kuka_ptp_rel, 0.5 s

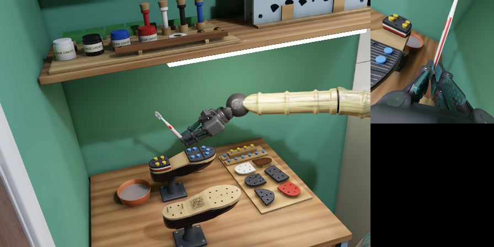R joints 107 21 77 81 -43 -32 -51, 880 209 143, 20 83 -51, 97 -10 22, 6. Torso joints 402. Base. Camera -201 464 792, 86 -20 -46, -28 -96 -10

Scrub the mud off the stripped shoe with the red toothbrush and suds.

PTP_REL {A1 -2.20, A2 -9.48, A3 4.27, A4 -9.73, A5 -13.63, A6 -2.76, A7 -29.98}
GRIP(0.0)
SET_torso({t1 -1.7})
